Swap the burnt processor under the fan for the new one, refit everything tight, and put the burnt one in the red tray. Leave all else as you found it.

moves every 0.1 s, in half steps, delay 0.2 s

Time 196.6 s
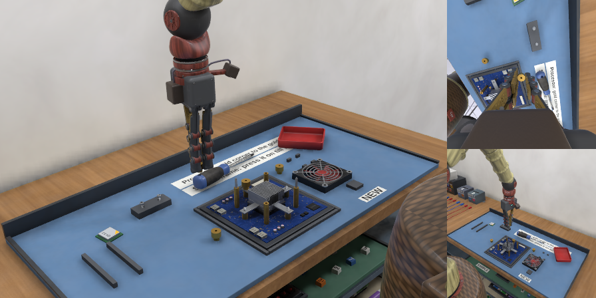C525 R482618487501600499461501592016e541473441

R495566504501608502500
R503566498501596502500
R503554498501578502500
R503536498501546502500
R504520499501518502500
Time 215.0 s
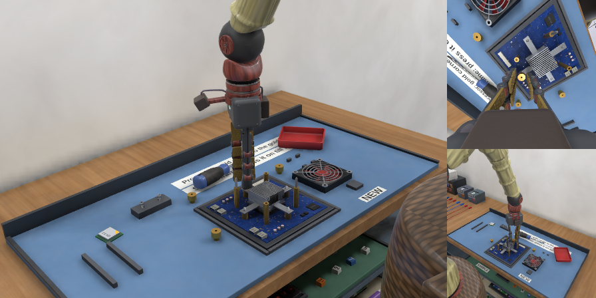C525 R506630490500600500494500400024e549474447

R502496499500568500500
R503496500500526500500
hold
hold
hold
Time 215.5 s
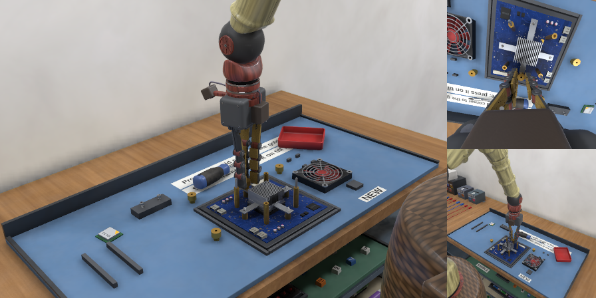C525 R506630490500600500446500416017e549474447

hold
R503496500500454500500
R504496499500408500500
R504496499500386500500
R504496499500384500500
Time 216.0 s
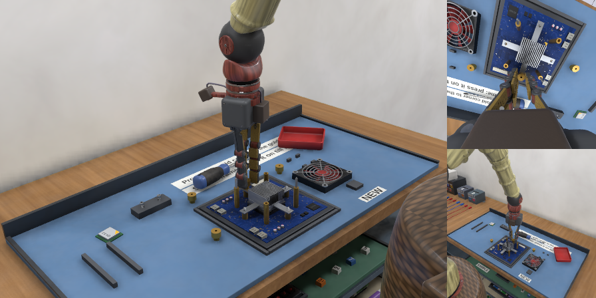C525 R506630490500600500465500406016e549474447

R504496502502384499500
R504496502502384499500
R504496502502384499500
R504496502501384502500
R504496502501384502500
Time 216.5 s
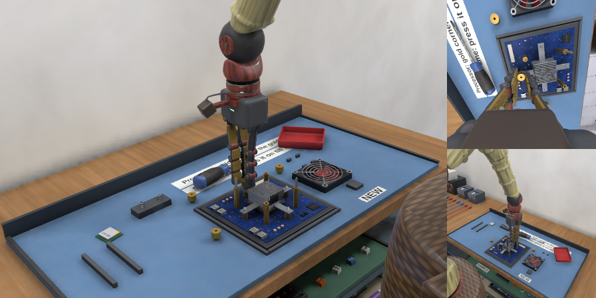C525 R506630489500600500563500422016e549474447

R504496502503384500500
R501496502502384499500
R501496502502384499500
R501496502503384500500
R501496502503384500500
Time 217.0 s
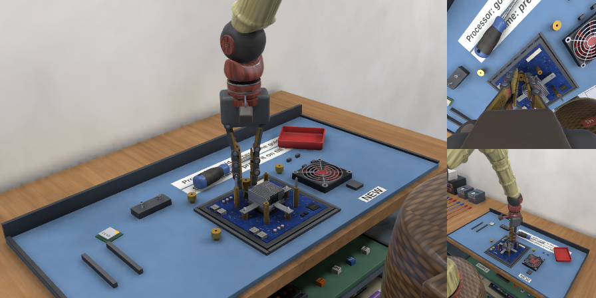C525 R507630490500600499599500515016e549474447

R501496502502384499500
R501496502502384499500
R501496502502384499500
R501496502501384502500
R500496500501386502500
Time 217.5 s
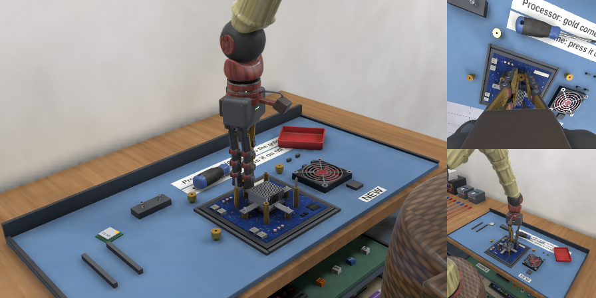C525 R507630490500600500536500593016e549474447

R500496500503386500500
R502496499503386500500
R502496499503386500500
R502496499502386499500
R502496499500384500500
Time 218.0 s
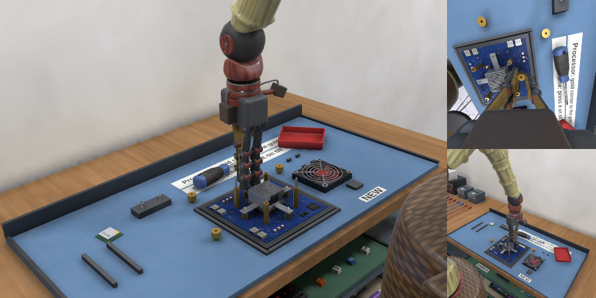C525 R506630490500600500437500578016e549474447

R502496499501386502500
R502496499501386502510
R502496499500386500508
R504496499500394500500
R504496499501432502500
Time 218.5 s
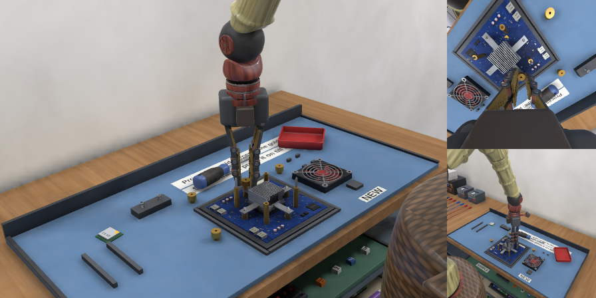C525 R506630490500600500403500474016e549475447

R503496498501474502500
R503498498500496500500
hold
hold
hold
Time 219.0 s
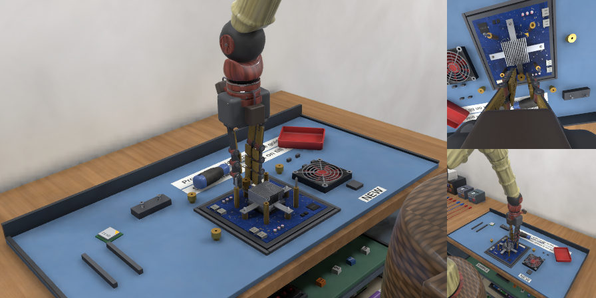C525 R506630490500600500416500446024e549474447

hold
R502496499500546500500
R500496500500592500500
R501496502500612500500
R503496500500614500500
R503496500500614503500
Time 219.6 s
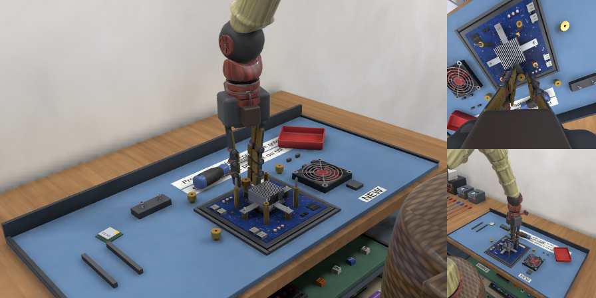C525 R506630490500600500403500476024e549474447

R503496500500614503500
R503498500500614500500
R503498500499614498500
R502498499500614500500
R503496500501614502500
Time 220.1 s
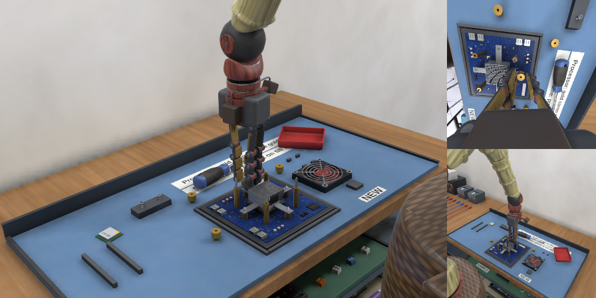C525 R506630490500600500430500572024e549474447

R504496499498614501500
R504496499498614501484
R503496498498614501500
R503496498500606500500
R503496498500568500500
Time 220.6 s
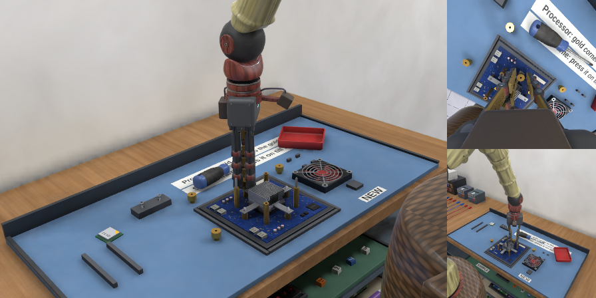C525 R506630490500600500537500593024e549474447

R503498498500526500500
hold
hold
hold
hold
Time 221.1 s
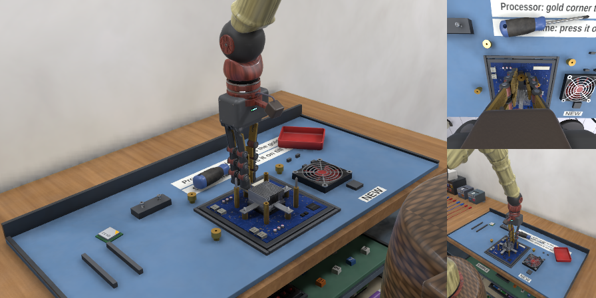C525 R506630490500600500571500571017e549474447

R503496500500454500500
R503496500500408500500
R503496500500388500500
R503496500500386500500
R503496500500386500500
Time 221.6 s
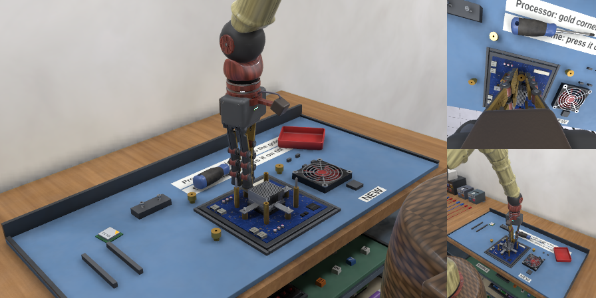C525 R506630490500600500544500590016e549474447

R503496500502386499500
R503496500502386499500
R503496500502386499500
R503496500501386502500
R503496500501384502500
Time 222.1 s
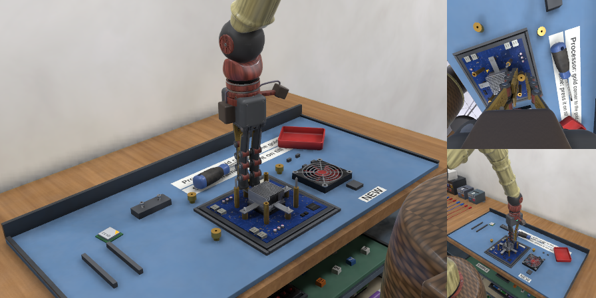C525 R506630490500600500445500584016e549474447

R503496500503384500500
R503496500502386499500
R503496500502386499500
R503498500502394499500
R503496500501432502500
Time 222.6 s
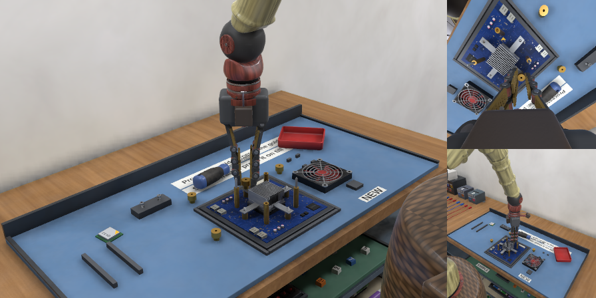C525 R506630490500600500400500494016e549474447

Re486498511
hold
hold
R501492502
R501490502
